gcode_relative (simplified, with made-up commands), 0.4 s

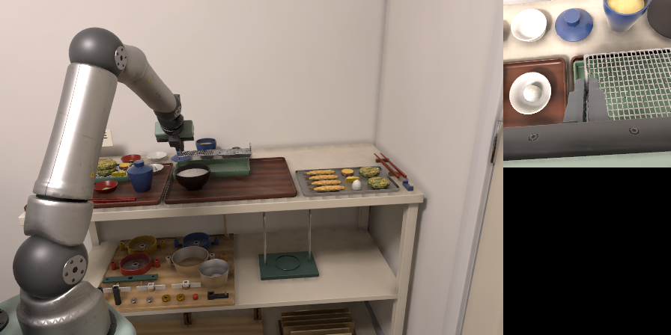R 586 368 919, 45 48 -75, 73 -69 0, 3. Base. Camera -138 -672 1333, 66 65 -37, 69 -72 -4

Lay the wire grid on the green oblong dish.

G91 G1 X-9.3 Y6.6 Z-35.0 A-0.2 B0.4 C-0.1 S0.0
